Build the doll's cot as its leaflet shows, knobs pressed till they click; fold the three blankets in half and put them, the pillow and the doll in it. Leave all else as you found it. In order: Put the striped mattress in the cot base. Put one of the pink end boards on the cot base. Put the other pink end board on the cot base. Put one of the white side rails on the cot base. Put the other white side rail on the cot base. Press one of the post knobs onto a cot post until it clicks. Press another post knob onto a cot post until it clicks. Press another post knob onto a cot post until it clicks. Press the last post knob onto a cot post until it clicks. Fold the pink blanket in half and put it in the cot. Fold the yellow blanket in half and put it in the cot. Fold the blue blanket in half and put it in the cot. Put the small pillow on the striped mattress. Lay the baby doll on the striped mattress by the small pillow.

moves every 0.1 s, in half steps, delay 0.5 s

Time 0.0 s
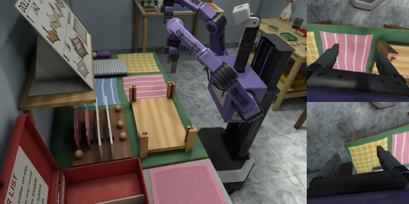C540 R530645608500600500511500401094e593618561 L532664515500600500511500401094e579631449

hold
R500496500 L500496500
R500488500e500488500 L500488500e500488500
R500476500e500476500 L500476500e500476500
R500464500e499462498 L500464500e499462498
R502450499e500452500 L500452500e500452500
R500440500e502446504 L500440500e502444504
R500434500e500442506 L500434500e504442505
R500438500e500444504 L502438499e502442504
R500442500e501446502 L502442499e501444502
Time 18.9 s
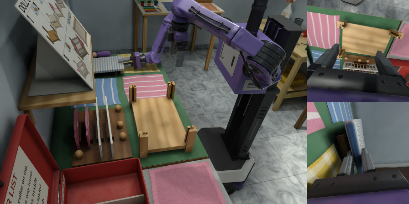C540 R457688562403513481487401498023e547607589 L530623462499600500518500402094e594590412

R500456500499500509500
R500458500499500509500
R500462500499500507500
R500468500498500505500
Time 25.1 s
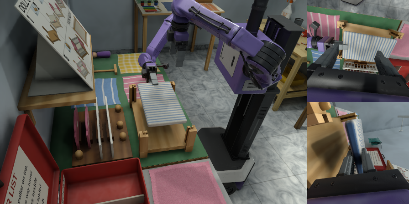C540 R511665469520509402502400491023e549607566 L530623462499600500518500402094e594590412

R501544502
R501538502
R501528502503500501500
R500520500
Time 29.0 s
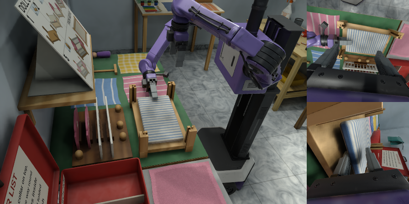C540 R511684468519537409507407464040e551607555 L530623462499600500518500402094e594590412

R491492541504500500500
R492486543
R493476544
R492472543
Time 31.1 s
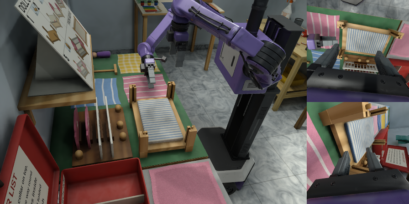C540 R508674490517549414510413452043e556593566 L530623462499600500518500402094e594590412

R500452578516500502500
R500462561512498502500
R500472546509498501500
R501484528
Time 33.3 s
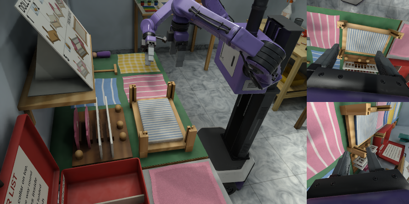C540 R502659513500556417530421446043e567580581 L530623462499600500518501402094e594590412

R445498513506530539500e485536573
R450502526513530536500e490540578
R456506540521530530500
R467510551530528524500
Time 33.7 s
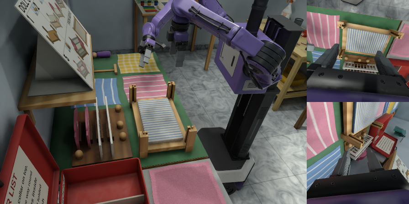C540 R494659509480548415544427448043e564583591 L530623462499600500518501402094e594590412

R479514563537524517500e501552584
R495520576543520508500e505556585
R512524586548512501500e513556581
R529526594552502493500e518558579
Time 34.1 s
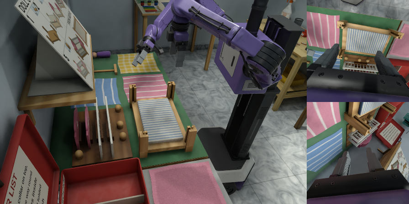C540 R485659512456546423549440436043e562590603 L530623462499600500518501402094e594590412

R546524598554492488500e524560577
R563520602554482484500e529560574
R577516604555472481500e534560570
R588510606552462480500e539558566
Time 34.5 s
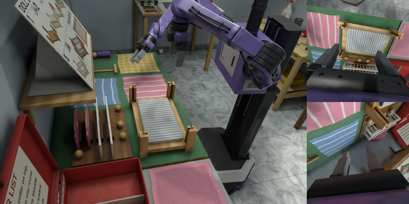C540 R483662524444558441543460419043e563598617 L530623462499600500518501402094e594590412

R594504608550452479500e543556560
R597498611545446479500e548554556
R600494612543440479500e553552554
R597490611540438481500e555546548
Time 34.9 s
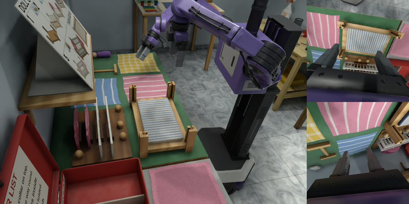C540 R492665540453577458548482414043e568609630 L530623462499600500518501402094e594590412

R592486611537434484500e555544542
R587484609531434487500e553538534
R582482606530434489500e554536531
R575482601527436491500e552532526
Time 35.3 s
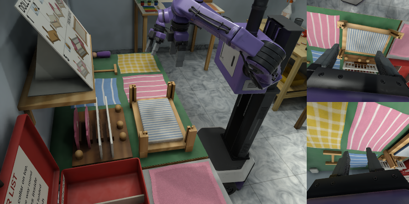C540 R508665558473591470570497428043e576618640 L530623462499600500518501402094e594590412

R567482596525440492500e549530523
R557482589521444493500
R550484581520448496500
R541486572518452497500
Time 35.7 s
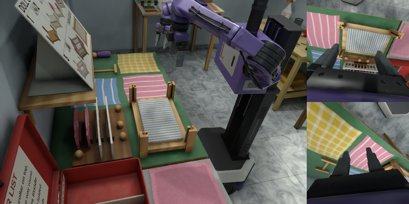C540 R523663576489597480591502459043e586625647 L530623462499600500518501402094e594590412

R535488561514458498500
R528490551513466499500
R522492541511474500500
R515494531508480499500
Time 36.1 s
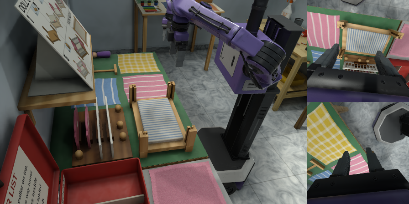C540 R534660592498600490600502492043e595630651 L530623462499600500518500402094e594590412

R510496519506488500500
R505498511504494498500
hold
hold
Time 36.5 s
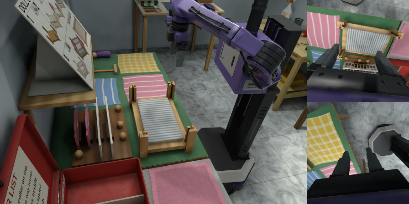C540 R540658601499600497599501514043e601633652 L530623462499600500518500402094e594590412

R500500500
hold
hold
R500502500 L500502500
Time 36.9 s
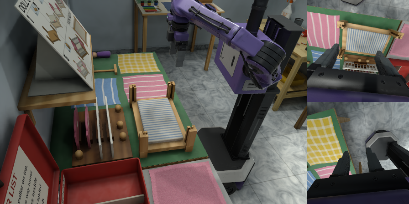C540 R541657604500600500598500520043e602633652 L530623462499600500518500402094e594590412

R500514500e502514499 L500514500e500514500
R500532500e502530499 L500532500e500532500
R500550500e503546501 L500550500e499548498
R500558500e503552501 L500558500e499554498
R499556498e502554499 L500556500e499554498
R500544500e497550499 L500544500e501548502
R500524500
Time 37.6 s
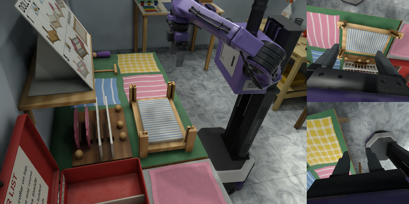C540 R541658604500600500598500519043e602635652 L530624462499600500518500402094e594592412

hold
hold
hold
hold
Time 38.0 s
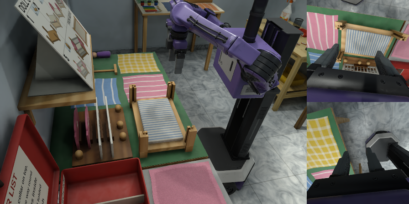C540 R541669604500600500598500519043e602644652 L530635462499600500518500402094e594601412

L500502500500498500500
L499502498497494499500
L499504498497486499500
L498508496495478498500
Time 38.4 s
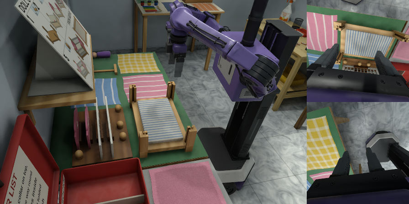C540 R541670604500600500598500519043e602646652 L530636462499600500518500402094e594602412

L498512494493468499500
L495514493490460498500
L495516493488452498500
L495518493487446499500
L494522492483438501500
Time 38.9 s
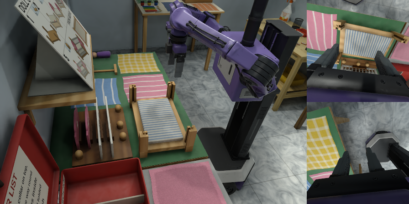C540 R541670604500600500598500519043e602646652 L530636462500600499524499403094e594602413

L495524489481430501500
L494526485478422505500
L494526485477416508500
L493526483474412511500
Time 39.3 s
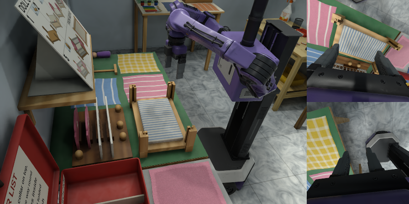C540 R541670604500600500598500519043e602646652 L529639461502600492552492415094e592601414

L493526483471406514500
L492526482468402518500
L494528481464398524500e485490530
L493526479462396529500e485490530
